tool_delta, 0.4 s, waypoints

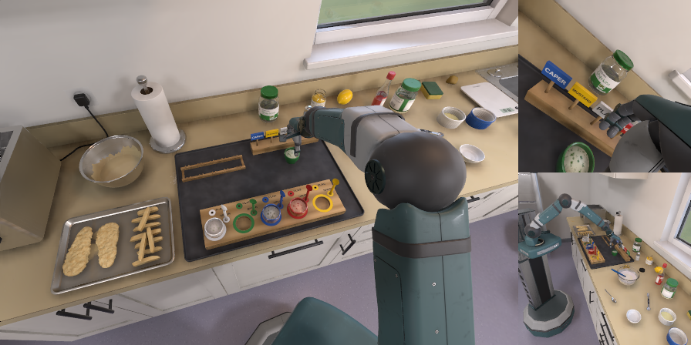R 122 639 578, 0 100 1, -11 -1 99, 68, tips 15 5 124, 24 88 125, 7 88 125. Base. Head 40 55. Camera 738, 0 82 58, 100 0 0

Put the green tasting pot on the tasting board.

R500503558500500500501t500500500i500500500m500500500 B500500500
